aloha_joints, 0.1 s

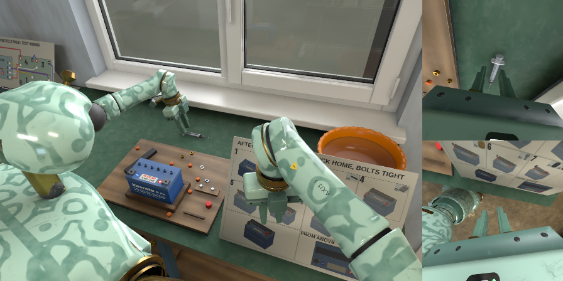R joints 129 64 -91 129 -112 123 -16, 402 -263 228, 0 -1 -100, 63 -77 1, 21. L joints 91 27 -68 44 -129 101 87, 698 268 43, 7 -23 -97, 97 26 1, 28. Torso joints 198. Base. Camera 56 -415 772, 57 49 -66, 60 -80 -8
[1.580, 0.472, -1.192, 0.761, -2.245, 1.758, 1.519, 0.25, 2.256, 1.117, -1.595, 2.246, -1.953, 2.153, -0.278, 0.19, 0.198, 0.000, 0.000, 0.000]

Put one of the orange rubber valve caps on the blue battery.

[1.580, 0.636, -1.207, 1.113, -2.271, 1.846, 1.675, 0.25, 2.257, 1.117, -1.595, 2.247, -1.954, 2.153, -0.278, 0.19, 0.198, 0.000, 0.000, 0.000]
